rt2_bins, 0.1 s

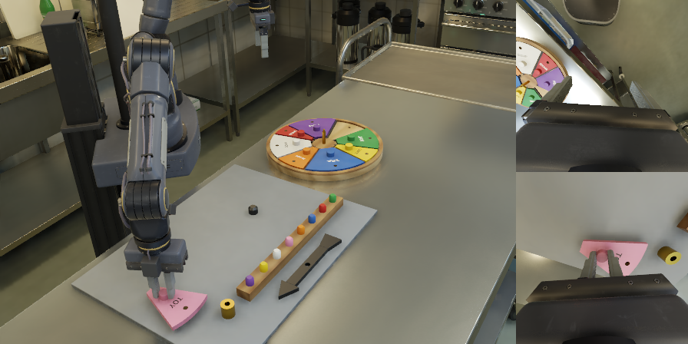R 52 -743 890, 0 0 -100, 95 -30 0, 20. L 413 112 1078, 0 0 -100, 0 100 0, 110. Base. Camera 147 -1597 1666, 11 85 -52, 98 -17 -6

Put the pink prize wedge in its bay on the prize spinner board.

0 131 131 142 128 128 129 254 128 128 128 128 128 128 0 128 128 128
